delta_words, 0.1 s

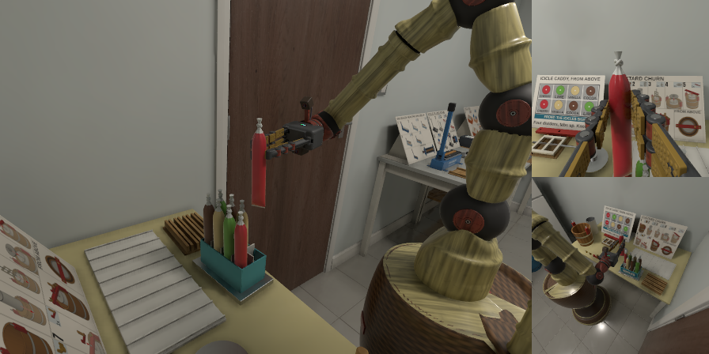R 11 188 627, -63 8 -77, -77 0 63, 29. Base. Camera 540, 3 37 93, 100 -7 0

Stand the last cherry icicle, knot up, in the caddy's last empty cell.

R right 1 down 50 away 2 tipnear 1 tipleft 1 close 29 B500500500
